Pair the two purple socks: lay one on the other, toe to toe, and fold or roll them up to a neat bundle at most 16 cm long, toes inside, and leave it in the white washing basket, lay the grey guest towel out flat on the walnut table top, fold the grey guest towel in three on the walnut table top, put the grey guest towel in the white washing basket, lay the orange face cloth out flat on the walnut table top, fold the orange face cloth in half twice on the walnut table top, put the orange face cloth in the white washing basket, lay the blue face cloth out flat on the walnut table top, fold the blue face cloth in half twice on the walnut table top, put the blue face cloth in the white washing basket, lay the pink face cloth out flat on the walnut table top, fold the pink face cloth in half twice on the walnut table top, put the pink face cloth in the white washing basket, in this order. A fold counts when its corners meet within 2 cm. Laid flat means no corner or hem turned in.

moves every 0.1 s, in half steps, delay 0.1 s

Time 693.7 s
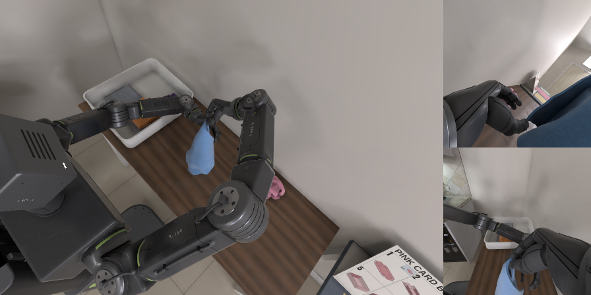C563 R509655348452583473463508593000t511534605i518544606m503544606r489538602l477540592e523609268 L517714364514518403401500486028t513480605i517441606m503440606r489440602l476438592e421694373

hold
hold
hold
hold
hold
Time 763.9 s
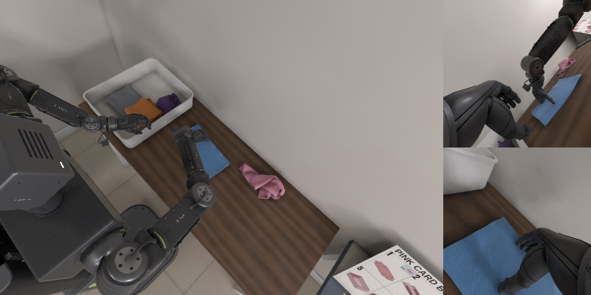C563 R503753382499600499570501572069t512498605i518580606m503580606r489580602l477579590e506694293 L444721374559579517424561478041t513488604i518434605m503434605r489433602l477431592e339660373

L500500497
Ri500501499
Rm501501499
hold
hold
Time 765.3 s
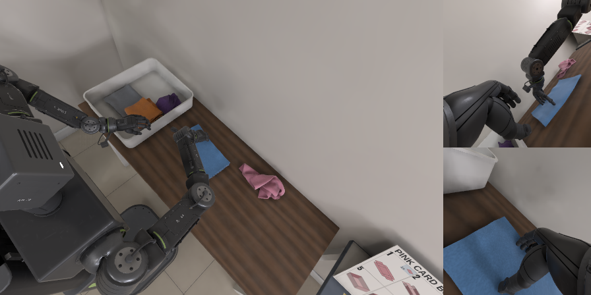C563 R503753382499600499570501572069t513499605i517580606m503580605r489580602l477579590e506694293 L444721374559579517424562478041t513488604i518434605m503434605r489433602l477431592e340660373

R499502494499496502500m500501501r500501500
R498500493499490502500t500499500
R495500486500482500500
R492502481500476500500m501500500
R487502478500470500500
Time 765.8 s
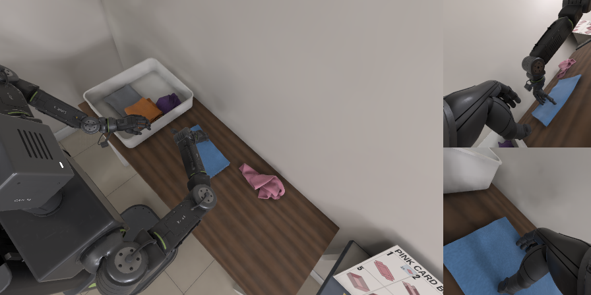C563 R502753381500600499563501578071t513498605i517581606m503582606r489581602l477580590e509694290 L444721374559579517424562478041t513488604i518434605m503434605r489433602l477431592e340660373

R487502475499468502500t500504501m501500500r500496500l500499501e529496475
R485500474499468502500t500509501i500496501m500498500
R485500474499466502500t500514501i500494501m500496500
R486502472499466502500t500513500i500493501
R486502469499466502500t499508499m500496500r500499500l500499500
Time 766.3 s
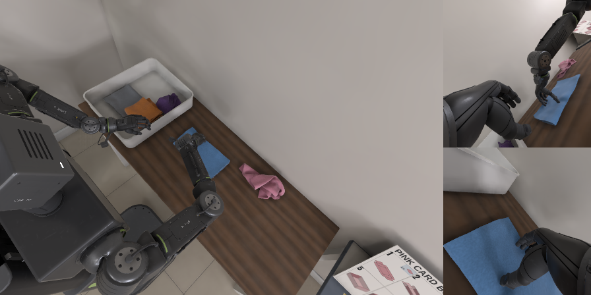C563 R499753375500600499540501592054t514512606i517577606m503580605r489577602l477578590e515693285 L444721374559579517424562478041t513488604i518434605m503434605r489433602l477431592e339660373

R484502468499466502500t499501499i500496500r500497500l500498501
R483502470499466502500t499499499i500495499m500494500r500493500l500494501
R483502470499466502500t499498500r500493500l500494501
R484502468499468502500t500498500l500495500
R484500468499468502500i500497500m500496500r500496500l500497500
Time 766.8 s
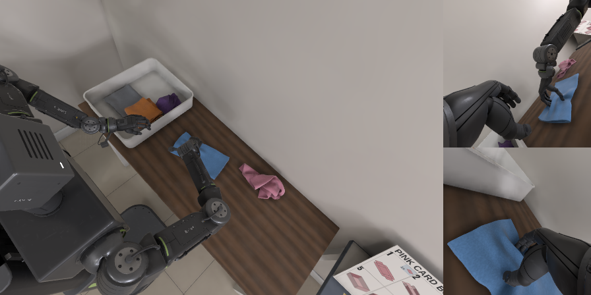C563 R496754369500600499518501598049t513513605i517573605m503575605r489570602l477571592e520692279 L444721374559579517424562478041t513488604i518434605m503434605r489433602l477431592e339660373

R484500468499466502500e523484482
R483500467500466500500l500498500e522482484
R483502467500466500500
R483502467499468502500t499496500i500501500m500501500r500503500l499503500
R483500470499470502500t499490500i501506500m500506500r500509500l500507500
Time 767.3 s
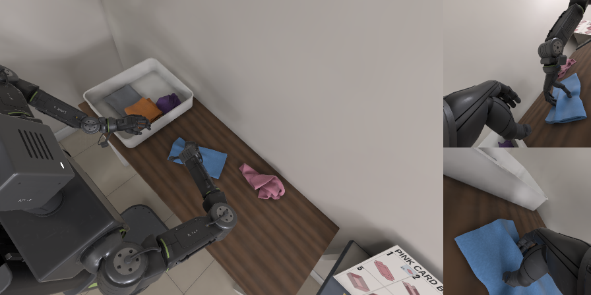C563 R492753363501600499493501600049t513511605i517572605m503573605r489568602l477569592e525689274 L444721374559579517424562478041t513488604i518434605m503434605r489433602l477431592e339660373

R487500475499476502500t500487500i501508500m500508500r500513500l500512498
R492500481499482502500t500489500i501507500m501507501l500507498
R496500489t500492499m501505500l500505498
Rt500495499i500502500m501503500
R498502496t500496499
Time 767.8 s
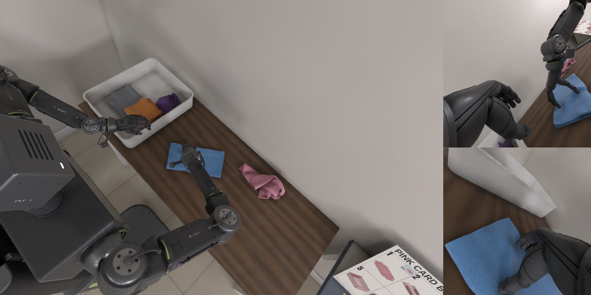C563 R490753360500600499481501598073t513497604i518582605m503582605r489581602l477581589e527688273 L444721374559579517424562478041t513488604i518434605m503434605r489433602l477431592e339660373

Rt500501500
hold
R498500496498498499500
R498500493498496499500
R494500491500490500500i500499499m500500501
R490502483500482500500
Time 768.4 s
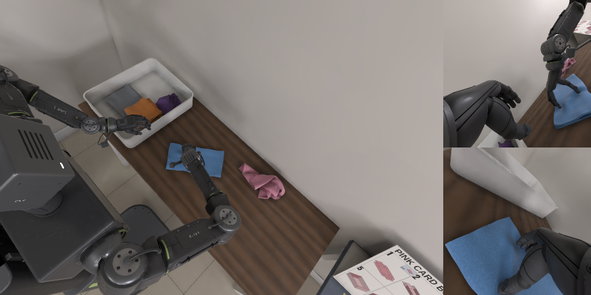C563 R490753359500600499478501597072t513497604i517582605m503583605r489581602l477582589e527687273 L444721374559579517424562478041t513488604i518434605m503434605r489433602l477431592e339660373

R487500475500476500500m501499501
R483500470500470500500m501498500
R481500468500468500500i501499501
R483500467497466500500m500498500
R481500466497466500500i500498501m500498500
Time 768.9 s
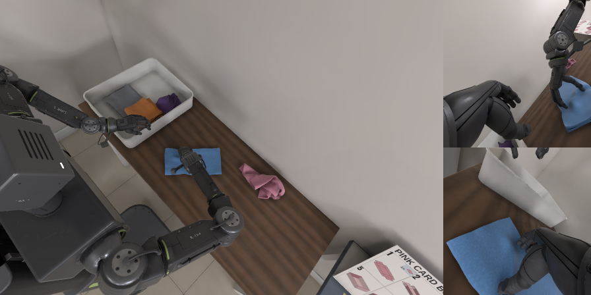C563 R486753353501600499456501590072t513497604i518582605m503582605r489581602l477582589e529684271 L444721374559579517424562478041t513488604i518434605m503434605r489433602l477431592e339660373

R481500466499466502500
R481502466500466500500
R481500466500466500500e507482500
R479500464498466499500e506482502
R479500464497466500500e506484502
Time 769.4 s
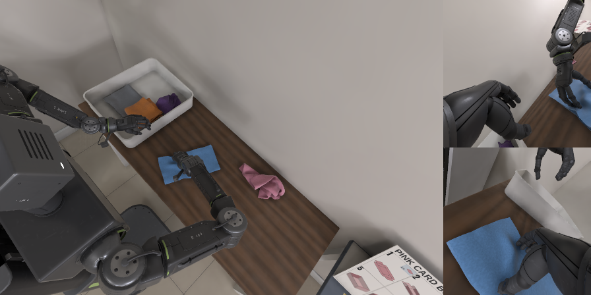C563 R483753347501600499437501577070t513497604i517580605m503580605r489581602l477582589e531681270 L444721374559579517424562478041t513488604i518434605m503434605r489433602l477431592e339660373

R479502464497466500500m501500500r500501500
R479500464500470500500i501500500
R479500464500472500500
R481500463500476500500m501500501
R479500464497478500500
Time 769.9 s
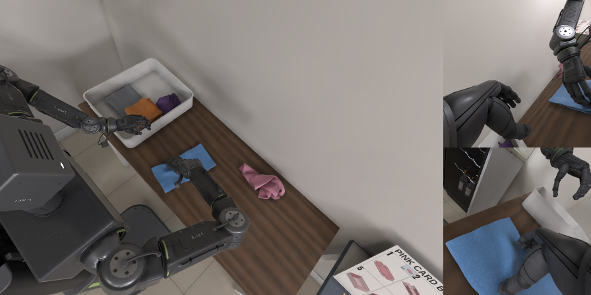C563 R478753339501600500421501561071t513497604i518581605m504581605r489581602l477582589e532679269 L444721374559579517424562478041t513488604i518434605m503434605r489433602l477431592e339660373

R479502464497480500500
R479502464498482499500
R479502464500488500500i500501500
R478500466500492500500m500501500
R477502467500494500500
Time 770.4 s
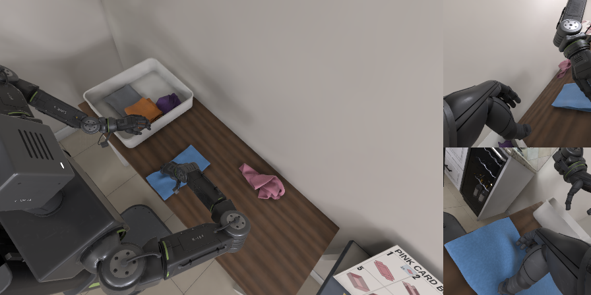C563 R474753332501600500415501552071t513497604i518581605m504581606r489582602l477582589e533680266 L444721374559579517424562478041t513488604i518434605m503434605r489433602l477431592e339660373

R479500469
R482500474498496499500
R489500482i500499500
R493502490
hold
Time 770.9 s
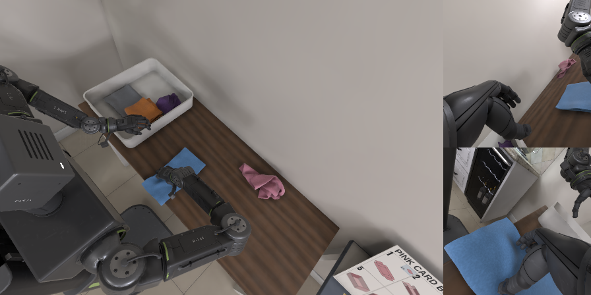C563 R470753328501600499413502550071t513497604i518581605m503581605r489582602l477582589e533680265 L444721374559579517424562478041t513488604i518434605m503434605r489433602l477431592e339660373

hold
hold
R500494497500500500500i500499500m500499500e502492504 L500502490501502498500
R501486496502500501500t500502500i500498500m500498500r500499500l500499500 L499504482502502497500
R501474496502500504500t500506501i500497501m500499500r500494500l500495502 L496512469502502494500
R502466494502500507500t500511501i500495501m500498500 L493516457503502490500
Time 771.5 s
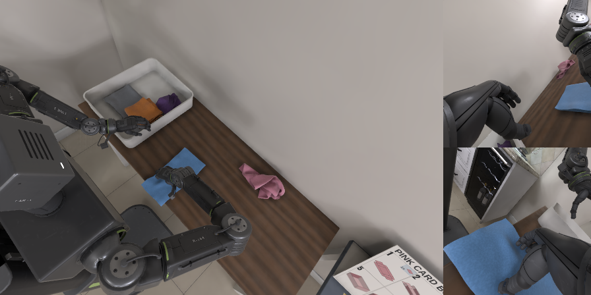C563 R470751328500600500413500550067t513500604i518579606m503580605r489579602l477580590e534679265 L444722372561578517425563479041t513488604i518434605m503434605r489433602l477431592e340661373

R504464491504504508500t500516501i500493501m500496500r500495500l500496502 L490520450503504490500
R508468486507508510500t500498500i500501500m500500499r501500500l500501500 L491518448504504488500
R508474479509514512500t500499500i500501500m500498500r500498500l500498501 L490520450503506490500
R510478470509520514500t500493499i500502499m500498500r500501500l500501500 L491520453501504488500
R511482463509528514500t500497499i500499499 L489520454503504490500
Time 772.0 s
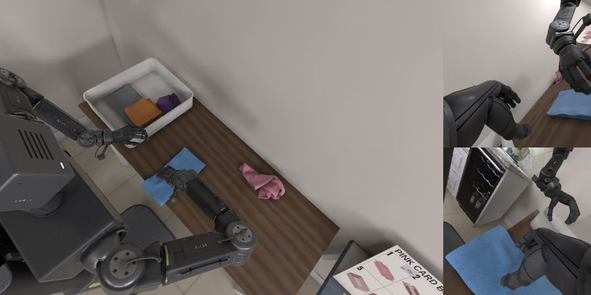C563 R472744324492599506419490558059t513505605i518576606m503576605r489575602l477577591e537677256 L442727360568571517431571483041t513488604i518434605m503434605r489433602l477431592e342667374

R510484457511532516500t500499499i500499499m500497500r500499500l500499500 L491518456503504490500
R508484456514536515500t500501500i500501500m500499500l500499500 L491518456503504490500
R508486453516538515500t500508500i500497500m500497500r500497500l500499500 L491518458502504491500
R505488454516538515500t500501500i500499500m500499500 L491518458502504491500
R504492455518538516500t500505500i500496500m500498500r500498500l499501499 L492518461502504491500e516528502
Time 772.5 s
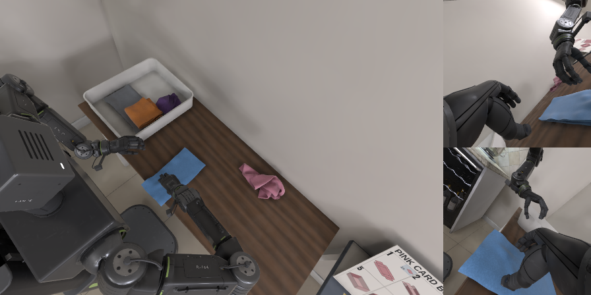C563 R474741315484597520440474576054t513508605i518574605m503574605r489573602l478572592e536682233 L441731351574565516436576486041t513488604i518434605m503434605r489433602l477431592e344674373

R500494457519536514500t500499500i500498500m500498500 L492518461502504491500
R500498460520534513500t500503500m500499500r500498500l499501499 L493520462502504491500l500501500
R495500464520530510500t500508499i500496500m500497500 L495520461502504491500
R494504465521528508500t500500499i500499500m500499500r500498500l500501499 L495520461500504493500
R490506467523528510500t500497500i500498500m500498500 L496518462500504493500
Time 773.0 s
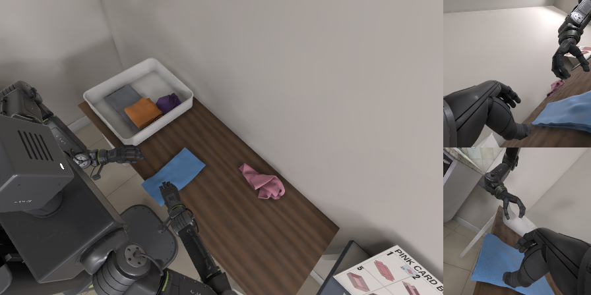C563 R473740308482591537461459582045t513513604i518570605m504571605r489571602l478570593e526689211 L440735343578560515441580489041t513488604i518434605m503434605r489433602l476432592e347681373

R490506467524526508500t500496500m500498500l499502499 L496518462502504494500
R488508466524526508500l499502499 L498520463502504494500
R487510468525526507500t500501500i500498500m500498500r500499500l499504498 L498520463502504494500
R487514468527526508500t500505500i500498500m500499500l499502498 L498520463502504494500
R487516468526526505500t500502500m500499500r500498500l499505498 L497520465501504496500t500499500r500501500
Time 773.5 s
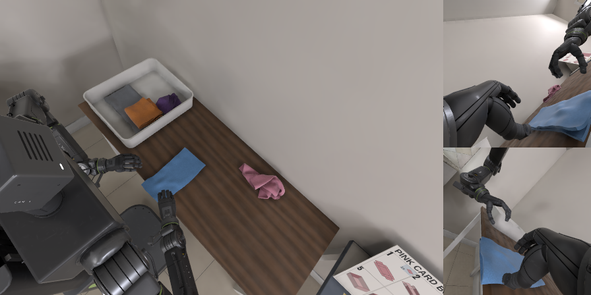C563 R471742301485580559482440578044t513512604i518568605m504569605r489569602l477570593e503697191 L439740335582556513445583492041t513488604i518434605m503434605r489433602l476432592e350688371

R487518468526526505500m500499500l500500499 L498522466499502494500
R487518470526526502500m499500500r500498500 L496524469499502494500
R489520474526526502500t500505500i500497500m500499500l500497500 L495526471500502493500
R491524478527526501500t500501500i500498500m500498500r500498500l500499500 L493530472502502494500t500499500
R492532481529524502500t500504500i500498500l500498500 L492536474502502494500i500501500m501501500
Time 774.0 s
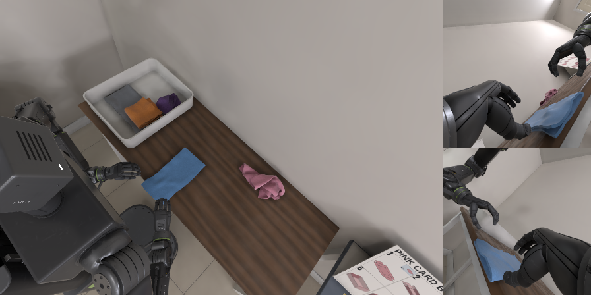C563 R469745296495567574495426567040t513514604i518566605m503567605r489567602l477569592e472701182 L439745328585552512449585493040t513487604i518434605m503434605r489434602l476432592e353696368

R491540486530522500500t500499500m500498500 L493542477502500494500i499500500m501500500r500501500l500501500e506536472
R492548487528520499500l500498500 L491546478500500493500i500501500m500501500e501538466
R493554490527520498500t500499500r500499500 L492548481e497538460
R495546494521516498500i500499500m500499500l500499500 L492542487501500496500e497530468
R497534498514510501500 L494532491e497520475
